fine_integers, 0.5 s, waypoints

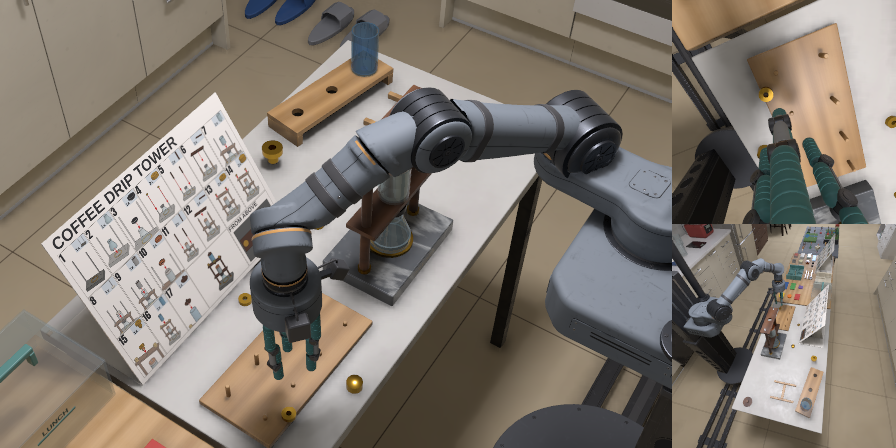R 448 405 122, -1 -1 -100, 94 35 -2, 44. Base. Camera -72 1065 1369, 37 -56 -74, -83 -55 0
44755,40542,12156,-17857,-25768,225,4400,0,0,0

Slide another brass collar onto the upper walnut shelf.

43537,43776,5901,-17304,-26140,-37,4403,1,0,0
